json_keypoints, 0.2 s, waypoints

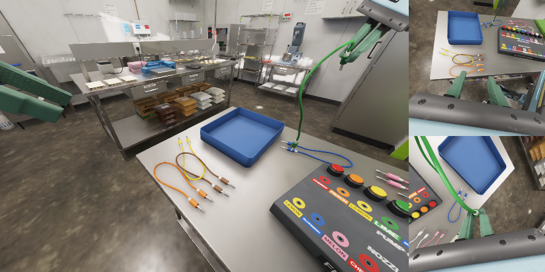R 631 -383 1241, 36 9 -93, 90 22 37, 13. L 388 205 1211, 34 -62 -71, -88 -47 -1, 46. Base. Head 0 37. Camera 213 0 1287, 80 0 -60, 0 -100 0
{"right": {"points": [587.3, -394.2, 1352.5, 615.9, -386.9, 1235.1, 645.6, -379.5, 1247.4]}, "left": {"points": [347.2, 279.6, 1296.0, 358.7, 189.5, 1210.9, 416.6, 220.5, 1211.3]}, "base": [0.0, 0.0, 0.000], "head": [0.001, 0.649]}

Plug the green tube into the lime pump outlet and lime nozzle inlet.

{"right": {"points": [563.2, -353.3, 1357.0, 591.9, -337.8, 1241.0, 610.7, -335.8, 1247.7]}, "left": {"points": [347.4, 279.3, 1296.0, 358.9, 189.3, 1210.8, 416.8, 220.3, 1211.2]}, "base": [-0.3, -0.1, 0.000], "head": [-0.002, 0.649]}
